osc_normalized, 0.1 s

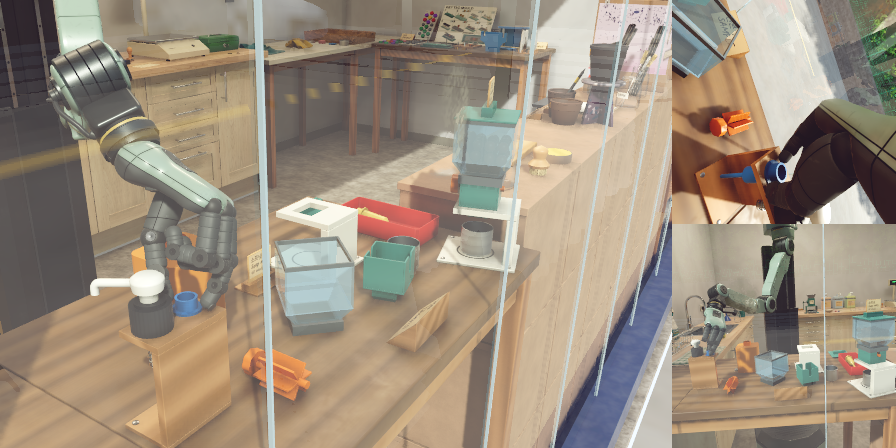R 606 -448 151, 11 -41 -91, 97 25 0, 16, tips 20 31 149, 20 81 151, 8 52 89, -13 49 79. Camera 1003 -984 490, -35 86 -37, 92 38 1

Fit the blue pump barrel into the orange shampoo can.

[0.000, 0.000, 0.000, 0.000, 0.000, 0.000, 0.75, -0.001, 0.006, 0.000, 0.004, -0.027, -0.006, 0.000, 0.000, 0.000, 0.000, 0.000, 0.000]
